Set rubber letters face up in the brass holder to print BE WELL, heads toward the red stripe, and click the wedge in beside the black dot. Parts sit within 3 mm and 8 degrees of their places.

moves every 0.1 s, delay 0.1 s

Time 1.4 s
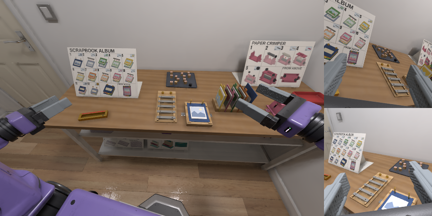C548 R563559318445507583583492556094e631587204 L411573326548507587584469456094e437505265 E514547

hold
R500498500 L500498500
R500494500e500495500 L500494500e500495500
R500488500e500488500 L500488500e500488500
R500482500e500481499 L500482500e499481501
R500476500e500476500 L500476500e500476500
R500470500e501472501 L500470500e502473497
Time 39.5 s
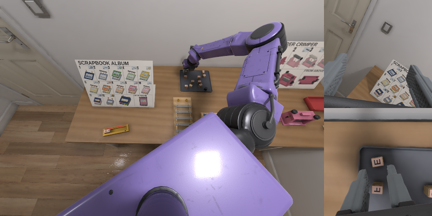C565 R544670409494595531598500518030e581564337 L369568236469507595590469531094e431500213 E467564

R500507504
R500512505
R500513506
R499514505
R500513505
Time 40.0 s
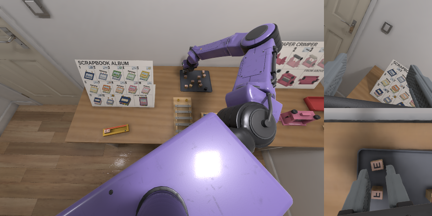C565 R543674410495595531598500518027e578566338 L369568236469507595590469531094e431500213 E467564

R499509503
R500505502
R500502501
hold
hold
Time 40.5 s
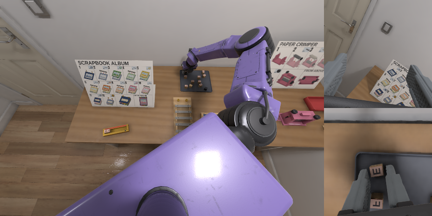C565 R543677411495595531598500518027e576568340 L369568236469507595590469531094e431500213 E467564

hold
R500500500500500500489
hold
hold
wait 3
R500492499
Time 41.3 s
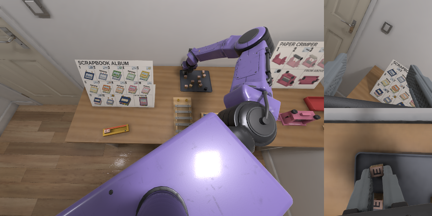C565 R543677412495595531598500518019e575568340 L369568236469507595590469531094e431500213 E467564

R500483498
R499473493500499500500
R497470484500496499500
R492474467500492498500
R488481450500488496500e525478483
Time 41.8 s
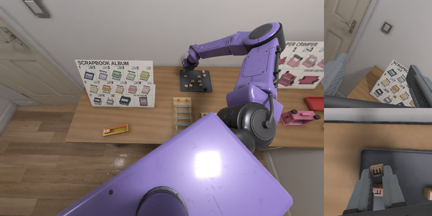C565 R543669408494595531598499521019e580564337 L369568236469507595590469531094e431500213 E467564

R484488439500486495500
R481491434500485495500
R478494434500484495500
R476495435500483495500
R474496436500483495500
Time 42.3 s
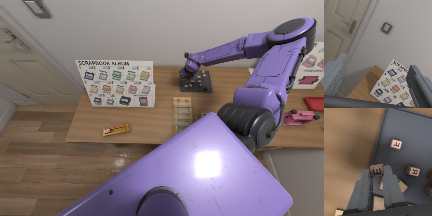C565 R536664383494595531591493541019e590557330 L369568236469507595590469531094e431500213 E467564

R471497437500483496500
R468497438500482497500
R465498439500482498500
R463498441499481499500
R460498442498481499500
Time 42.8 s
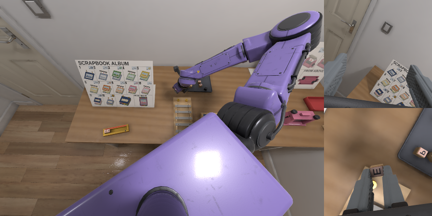C565 R523663357491595530577488562019e589553330 L369568236469507595590469531094e431500213 E467564

R457499445498480500500
R454499447498480501500
R451500449498480501500
R449500451498480502500
R446500454498480502500
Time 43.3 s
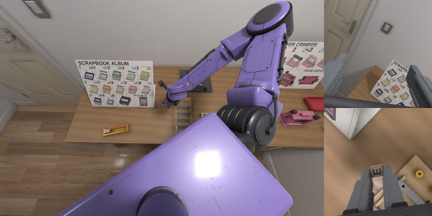C565 R504662334484596525556489582019e574552338 L369568236469507595590469531094e431500213 E467564

R444501457498481502500
R442501460498481502500
R440502462498481502500
R438502465498480503500
R437502467499481502500
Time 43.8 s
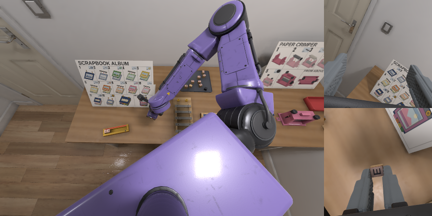C565 R481663316476596517531492595019e548554343 L369568236469507595590469531094e431500213 E467564

R436502470498481502500e442505491
R435503473498482502500
R433504477497482502500
R433505479497482502500
R432505482497482502500
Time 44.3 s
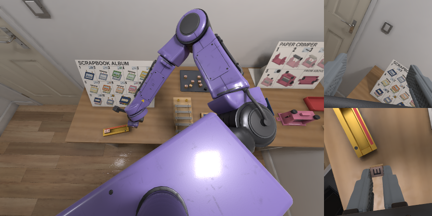C565 R454664304471595507505494600019e523557339 L369568236469507595590469531094e431500213 E467564

R434506483497483502500
R440506487497485502500
R450507490497488502500
R464508495498491502500
R477508498498495501500
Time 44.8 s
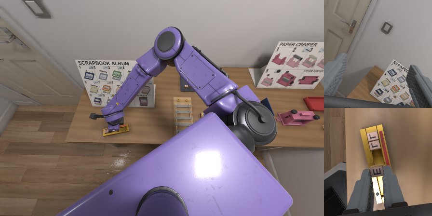C565 R430668297469595496482499598019e507564332 L369568236469507595590469531094e431500213 E467564

R488505500499497501500
hold
R498500501
hold
hold
hold
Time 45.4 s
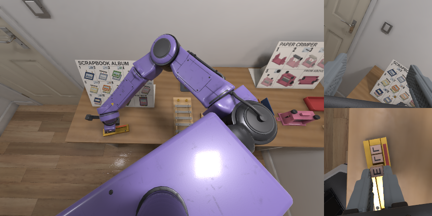C565 R425669297469595493478500598019e504568330 L369568236469507595590469531094e431500213 E467564

hold
R501506501
R501512501500501500500
R501515501
R500513501
R500510501
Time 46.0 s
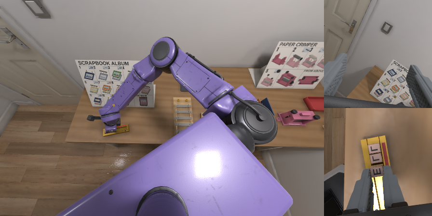C565 R425673297469595493479500598019e503570330 L369568236469507595590469531094e431500213 E467564

R500508500
R500507500
R500507500
R499507500
R498506500
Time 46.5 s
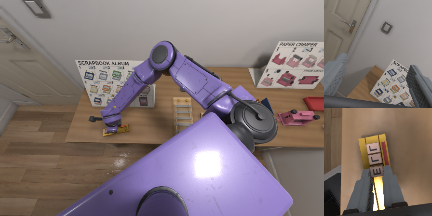C565 R425676297469595493479500598019e503573329 L369568236469507595590469531094e431500213 E467564

R498504500
R498502500
R498502500
hold
hold
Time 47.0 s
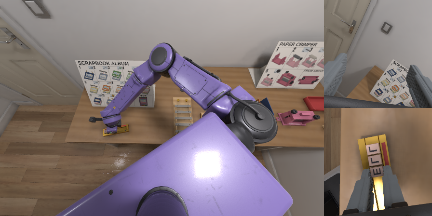C565 R424677297469595494479500598019e502574329 L369568236469507595590469531094e431500213 E467564

R498502500500500500508
hold
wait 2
R500499500
R500492500
R502484500500499500500
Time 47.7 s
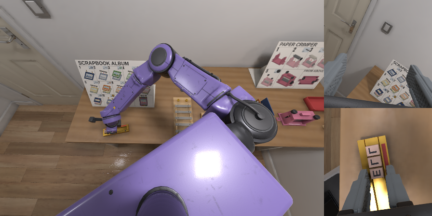C565 R424678297469595494479500598027e502574328 L369568236469507595590469531094e431500213 E467564

R511477503502496500500
R523475506505491499500
R541479511509485498500
R555484515513479498500
R565490519515475497500
